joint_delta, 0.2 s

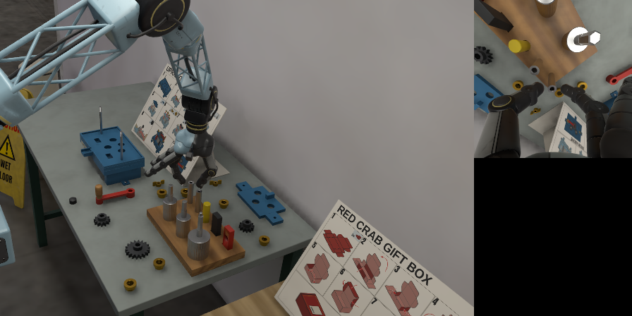R joints 2 56 27 95 -33 39 -96, 730 215 114, -3 2 -100, -74 67 4, 31, tips 0 -30 176, 30 125 157, 0 25 178, -30 125 157. Torso joints 596. Base. Camera 86 -879 973, 51 69 -52, 83 -54 10

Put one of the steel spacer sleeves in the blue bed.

R496511493499494489504493t500501500i500499500m500501500r500499500 B500500500
